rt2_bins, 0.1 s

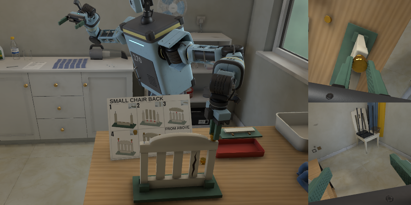R 451 -261 539, 81 51 -29, 55 -83 9, 110. L 232 753 266, -1 -1 -100, 34 94 -1, 26. Base. Camera 912 1336 812, -51 -75 -43, -83 55 3

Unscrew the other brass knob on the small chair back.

0 128 128 128 128 128 128 0 128 128 128 128 128 173 218 128 128 128
